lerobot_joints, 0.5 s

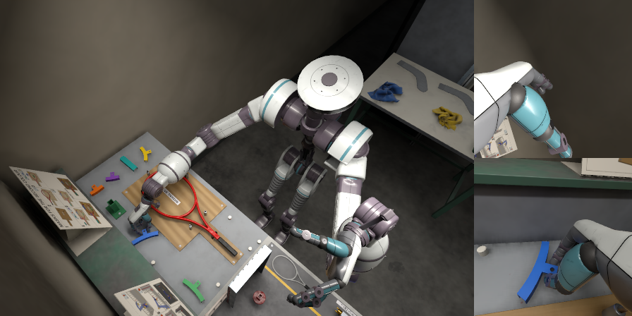R joints 39 37 -21 77 40 -50 41, 822 -383 17, 17 40 -90, 92 -39 0, 8, tips 22 37 153, 24 76 155, 9 55 86. L joints 84 29 0 107 39 -90 118, 714 323 905, 69 -71 16, -71 -63 31, 119, tips 21 14 152, 30 -130 154, 6 -130 154. Torso joints 550. Base. Camera 961 321 1596, -44 -35 -83, -68 73 5
{"right_j1.pos": 38.7, "right_j2.pos": 36.8, "right_j3.pos": -21.4, "right_j4.pos": 77.2, "right_j5.pos": 40.0, "right_j6.pos": -50.2, "right_j7.pos": 41.3, "right_grip.pos": 7, "right_thumb_x.pos": 21.7, "right_thumb_y.pos": 37.0, "right_thumb_z.pos": 152.9, "right_index_x.pos": 23.6, "right_index_y.pos": 76.2, "right_index_z.pos": 154.9, "right_middle_x.pos": 8.6, "right_middle_y.pos": 54.7, "right_middle_z.pos": 85.6, "left_j1.pos": 84.4, "left_j2.pos": 29.4, "left_j3.pos": -0.1, "left_j4.pos": 107.0, "left_j5.pos": 39.0, "left_j6.pos": -90.0, "left_j7.pos": 117.6, "left_grip.pos": 100, "left_thumb_x.pos": 21.4, "left_thumb_y.pos": 13.5, "left_thumb_z.pos": 151.9, "left_index_x.pos": 29.9, "left_index_y.pos": -129.6, "left_index_z.pos": 153.6, "left_middle_x.pos": 5.8, "left_middle_y.pos": -130.1, "left_middle_z.pos": 154.5, "t1.pos": 549.8, "forward.pos": 0.0, "left.pos": 0.0, "turn_left.pos": 0.0}

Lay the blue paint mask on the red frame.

{"right_j1.pos": 38.7, "right_j2.pos": 37.1, "right_j3.pos": -21.4, "right_j4.pos": 76.9, "right_j5.pos": 41.5, "right_j6.pos": -49.8, "right_j7.pos": 40.0, "right_grip.pos": 0, "right_thumb_x.pos": 21.8, "right_thumb_y.pos": 44.7, "right_thumb_z.pos": 151.8, "right_index_x.pos": 24.4, "right_index_y.pos": 68.4, "right_index_z.pos": 153.1, "right_middle_x.pos": 8.7, "right_middle_y.pos": 54.9, "right_middle_z.pos": 79.6, "left_j1.pos": 84.4, "left_j2.pos": 29.4, "left_j3.pos": -0.1, "left_j4.pos": 107.0, "left_j5.pos": 39.0, "left_j6.pos": -90.0, "left_j7.pos": 117.6, "left_grip.pos": 100, "left_thumb_x.pos": 21.3, "left_thumb_y.pos": 13.5, "left_thumb_z.pos": 151.9, "left_index_x.pos": 29.9, "left_index_y.pos": -129.5, "left_index_z.pos": 153.6, "left_middle_x.pos": 5.8, "left_middle_y.pos": -130.0, "left_middle_z.pos": 154.5, "t1.pos": 549.8, "forward.pos": 0.0, "left.pos": 0.0, "turn_left.pos": 0.0}
